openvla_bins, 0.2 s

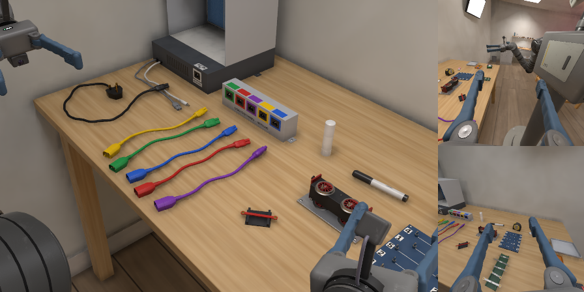R 225 99 600, 56 -36 75, 82 13 -55, 85. L -314 -130 847, 61 53 -59, -79 39 -47, 124. Camera 756, -1 -80 -60

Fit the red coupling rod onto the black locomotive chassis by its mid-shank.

116 122 157 98 115 114 92 128 128 128 128 128 128 255
